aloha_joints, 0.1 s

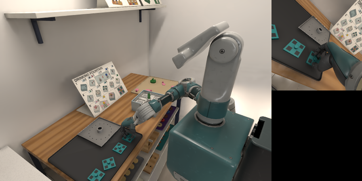R joints 73 47 -92 129 36 -75 76, 454 -50 908, 0 0 -100, 97 22 0, 28, tips 15 25 124, 24 68 125, 6 68 125, -10 40 66, -21 39 60. Torso joints 704. Base. Camera -44 392 1565, 61 -63 -48, -73 -68 -3
[1.272, 0.815, -1.608, 2.251, 0.620, -1.316, 1.328, 0.29, 0.015, 0.025, 0.124, 0.024, 0.068, 0.125, 0.006, 0.068, 0.125, -0.010, 0.040, 0.066, -0.021, 0.039, 0.060, 0.704, 0.000, 0.000, 0.000]

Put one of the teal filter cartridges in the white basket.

[1.267, 0.814, -1.613, 2.247, 0.614, -1.314, 1.329, 0.26, 0.015, 0.027, 0.124, 0.024, 0.066, 0.125, 0.006, 0.065, 0.125, -0.010, 0.040, 0.066, -0.021, 0.040, 0.060, 0.704, 0.000, 0.000, 0.000]
